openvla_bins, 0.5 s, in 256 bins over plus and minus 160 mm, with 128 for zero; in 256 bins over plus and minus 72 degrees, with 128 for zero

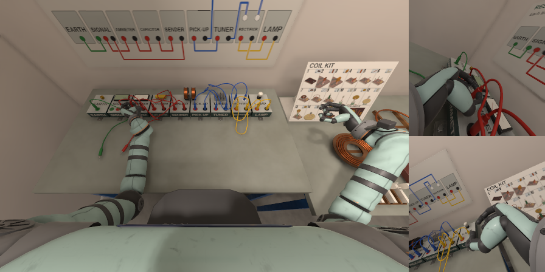R 410 -88 493, -85 -17 49, 42 -78 46, 11, tips 15 23 91, 14 56 91, 5 36 62. L -363 -168 683, 0 -77 64, 100 0 0, 0, tips 15 -30 90, 16 -47 90, 6 -38 52. Base. Head 0 55. Camera 578, 0 -50 -86

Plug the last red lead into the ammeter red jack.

128 128 128 128 128 128 35 128 128 128 128 128 128 128 128 128 126 135 132 117 129 128 0 128 128 128 128 128 128 128 128 128 128 128 128 128 128
